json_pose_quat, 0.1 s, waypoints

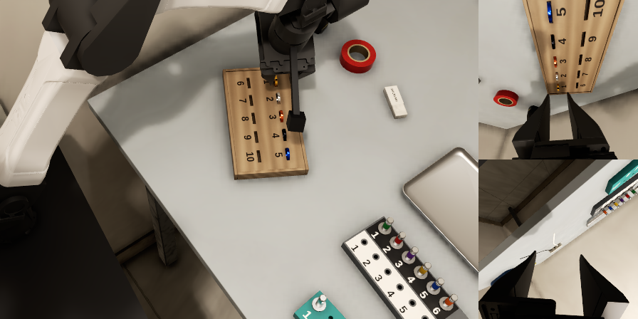R 282 -328 92, 87 13 -48, 24 75 62, 75. L 514 313 79, 18 37 -91, -92 40 -2, 30. Camera 134 -119 831, 29 39 -87, 86 -51 5
{"right": {"position": [0.282, -0.328, 0.092], "rotation": [0.455, 0.272, 0.817, 0.228], "gripper": 0.075}, "left": {"position": [0.514, 0.313, 0.079], "rotation": [0.181, -0.537, 0.817, 0.106], "gripper": 0.030}}

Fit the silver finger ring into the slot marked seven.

{"left": {"position": [0.514, 0.313, 0.071], "gripper": 0.018}}
